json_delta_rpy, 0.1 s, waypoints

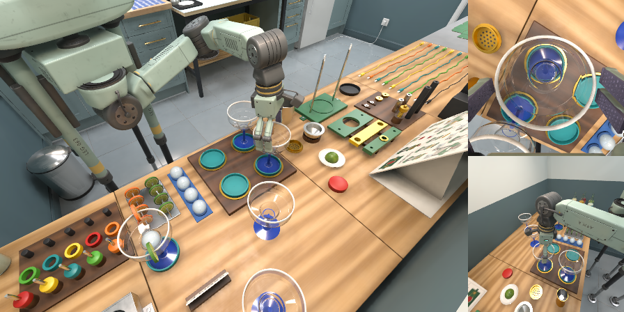R 637 238 160, 14 3 -99, 26 -97 0, 120. Base. Camera 872 -185 605, -46 49 -74, 76 64 -5

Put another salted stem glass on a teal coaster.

{"arm": {"position": {"x": 5.8, "y": -9.4, "z": 33.0}, "rotation": {"roll": 0.2, "pitch": 0.3, "yaw": 0.0}}, "base": {"forward": 0.1, "left": -0.1, "turn_left": 0.0}}
